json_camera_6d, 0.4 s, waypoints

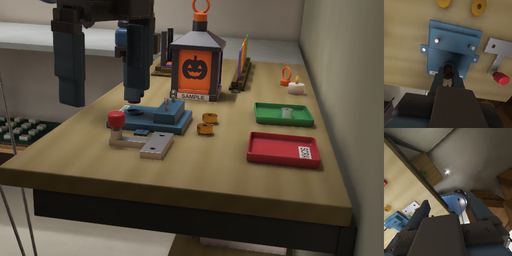R -93 -47 532, -5 95 31, -56 23 -80, 94. L -110 -68 923, -5 95 31, -16 30 -94, 23. Camera 280, 5 -95 -31
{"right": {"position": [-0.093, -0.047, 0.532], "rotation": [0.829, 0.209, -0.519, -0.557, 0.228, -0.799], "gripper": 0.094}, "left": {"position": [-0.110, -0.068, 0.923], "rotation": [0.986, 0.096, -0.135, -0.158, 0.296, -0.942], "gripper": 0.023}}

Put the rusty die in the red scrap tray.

{"right": {"position": [-0.092, -0.047, 0.532], "rotation": [0.829, 0.209, -0.519, -0.557, 0.228, -0.799], "gripper": 0.094}, "left": {"position": [-0.065, -0.087, 0.890], "rotation": [0.986, 0.097, -0.135, -0.157, 0.288, -0.945], "gripper": 0.013}}
